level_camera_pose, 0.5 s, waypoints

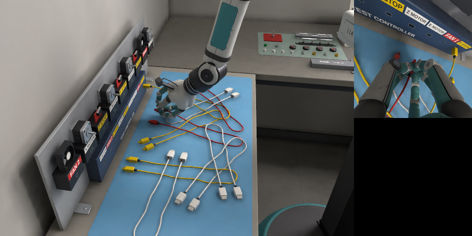R -58 646 944, -63 72 30, 61 21 76, 6, tips 0 -9 143, 8 -3 142, 6 7 143, -2 14 144, -11 -8 144. Camera 688, -1 59 81, 100 1 0
R486661486437572530561521576006t500500500i500500500m500500500r500500500l500500500

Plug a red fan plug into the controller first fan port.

R484656491438572530561521576009t500516489i478508483m484480481r511474479l526513479
